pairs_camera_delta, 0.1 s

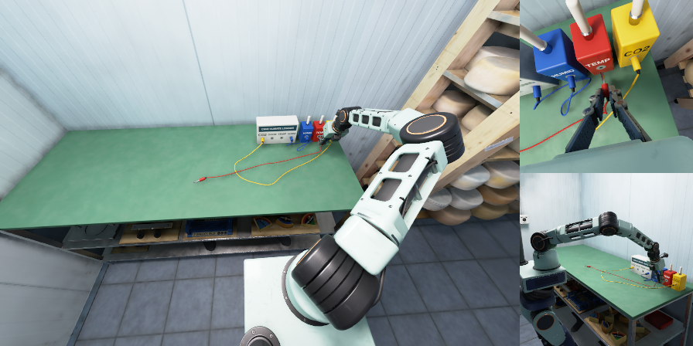R 351 -176 967, -4 20 98, 100 -3 5, 13. Base. Head -4 52. Camera 716, 0 -62 -79

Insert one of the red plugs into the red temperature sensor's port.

position x=+0 y=-8 z=+6 rotation rx=+0.1 ry=+0.1 rz=-0.1 grip=-13
